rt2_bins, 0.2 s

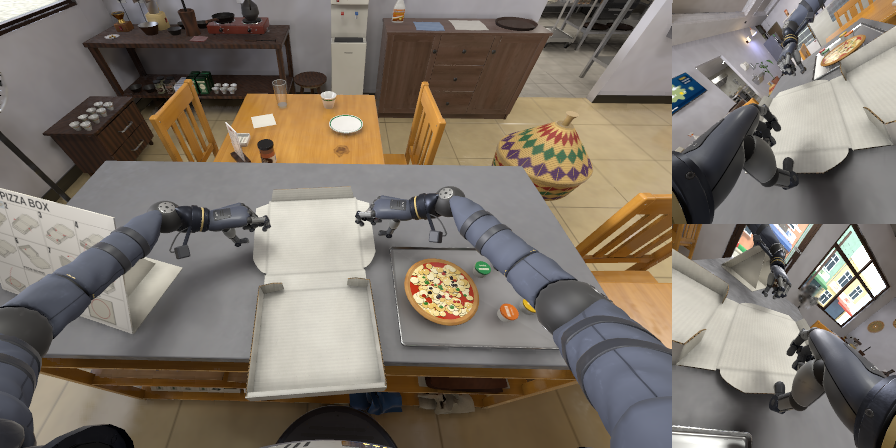R 604 -73 81, 7 40 -91, 16 90 40, 29, tips 16 16 107, 16 77 108, 6 44 74, -10 40 66, -21 39 59. L 570 234 82, 16 -38 -91, -35 84 -41, 29, tips 16 -16 107, 16 -78 108, 6 -44 74, -10 -40 66, -21 -39 60. Base. Camera 127 3 679, 64 2 -77, 4 -100 0

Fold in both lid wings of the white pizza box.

0 127 129 128 128 128 128 178 128 128 128 128 128 128 128 128 128 128 128 128 128 128 128 128 128 128 128 128 128 177 128 128 128 128 128 128 128 128 128 128 128 128 128 128 128 128 128 128
